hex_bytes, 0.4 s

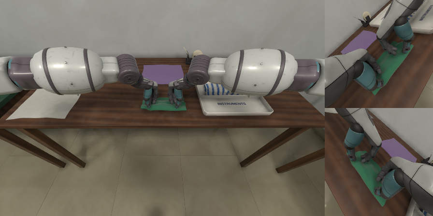R 69 489 466, -1 98 -18, -43 16 89, 20, tips 21 38 153, 30 78 154, 6 79 154. L -62 487 466, 0 98 -18, -42 -16 -89, 20, tips 21 -38 153, 30 -78 154, 6 -78 154. Base. Head 0 49. Camera 1321, 0 75 66, 100 0 0

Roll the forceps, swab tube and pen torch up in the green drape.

8117DD7FC800800800D4780080080080080D800800800800811824801800800800D4A800800800800800800800800800800800800800800
